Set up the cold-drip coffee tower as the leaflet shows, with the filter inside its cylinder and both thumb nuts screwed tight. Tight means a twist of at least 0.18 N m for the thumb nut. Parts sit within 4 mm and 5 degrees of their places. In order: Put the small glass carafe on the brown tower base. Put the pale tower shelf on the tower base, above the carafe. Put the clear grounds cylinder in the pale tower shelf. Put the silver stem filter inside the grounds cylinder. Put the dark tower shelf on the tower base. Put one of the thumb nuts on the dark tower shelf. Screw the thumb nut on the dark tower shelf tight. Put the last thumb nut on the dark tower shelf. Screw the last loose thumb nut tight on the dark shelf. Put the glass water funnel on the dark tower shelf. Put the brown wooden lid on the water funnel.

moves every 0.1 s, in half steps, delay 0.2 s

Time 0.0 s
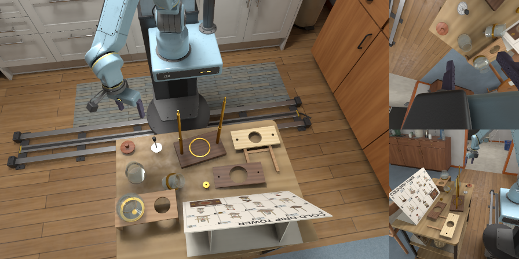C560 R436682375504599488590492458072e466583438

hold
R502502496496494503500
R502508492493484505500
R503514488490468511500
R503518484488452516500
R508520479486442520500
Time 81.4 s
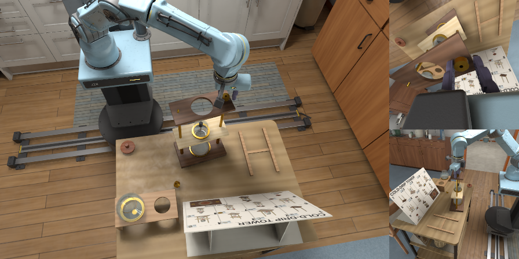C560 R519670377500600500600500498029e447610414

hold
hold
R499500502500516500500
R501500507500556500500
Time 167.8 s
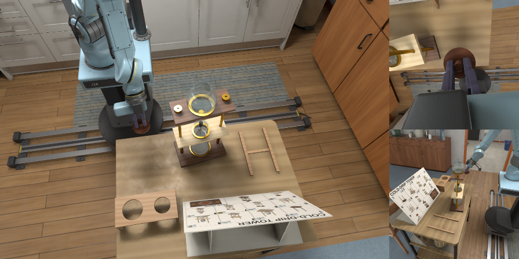C560 R454692367513589456404500471016e428584439

R552404499498488499500
R553404501500488500500
R555402502500488500500
R556404503500488500500
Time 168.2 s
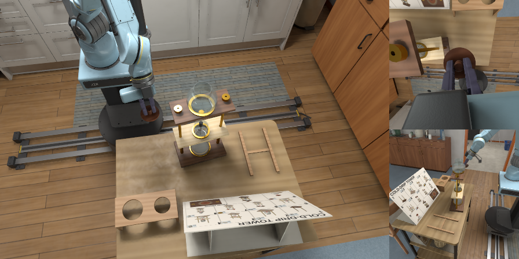C560 R467667367518588457408500462016e423579448

R561406503500488500500
R569414505498486499500
R574422507499486497500
R584434510501486498500
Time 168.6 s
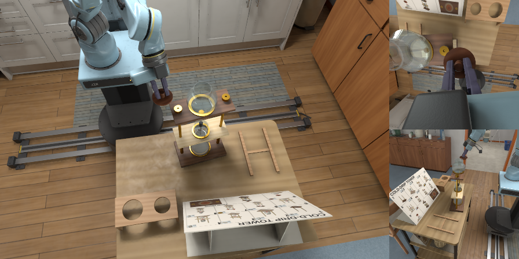C560 R481647368522588458412500453016e421578451

R592450512500484500500
R592474512500484500500
R581498513501486498500
R550516507501490498500
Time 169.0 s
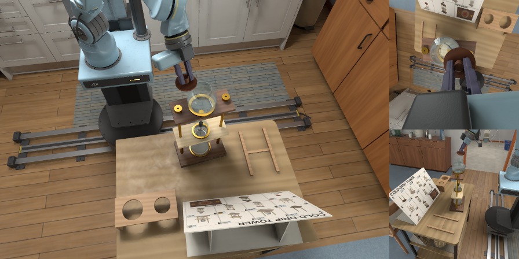C560 R501638371527588462418500443016e429582449

R523524502500494500500
R506516501
hold
hold
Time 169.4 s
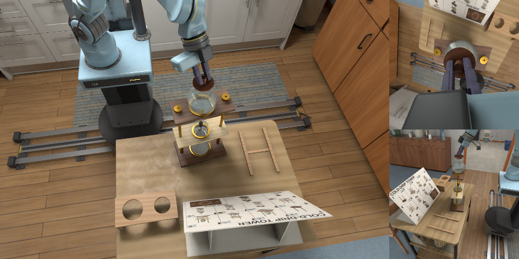C560 R506642372528588463420500440016e433584447

R498500499
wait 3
R498506499
R495512497501500498500
R496516498
